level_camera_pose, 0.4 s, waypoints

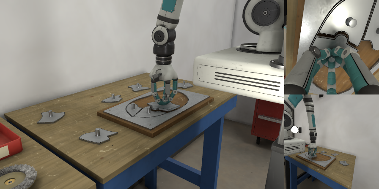R 78 328 876, 0 100 0, -28 0 96, 10, tips 0 -11 146, 11 -3 147, 8 11 146, -8 11 147, -12 -4 146. Base. Camera 380, 0 32 95, 100 1 0
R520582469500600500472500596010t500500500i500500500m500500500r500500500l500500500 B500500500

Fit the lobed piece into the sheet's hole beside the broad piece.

R519584469500600500473500596000t500509495i486504492m492490493r509489492l510504494
